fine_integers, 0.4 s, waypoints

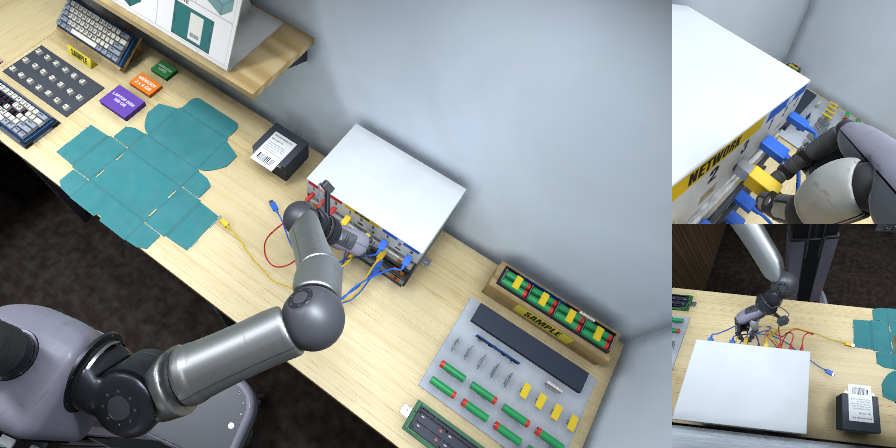R 528 -373 188, 42 -15 -90, -16 -98 9, 1, tips 12 30 104, 13 49 105, 6 38 52, -9 36 47. Base. Camera 82 -424 1130, 44 12 -89, 36 -93 5
52781,-37265,18801,29398,-2068,6594,93,1223,3022,10433,1315,4938,10511,570,3811,5244,-860,3579,4708,0,0,0

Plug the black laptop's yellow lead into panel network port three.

52859,-37245,18842,28999,-1905,6514,35,1521,5121,9532,1719,2747,9507,565,3764,5314,-857,3545,4779,6,0,2
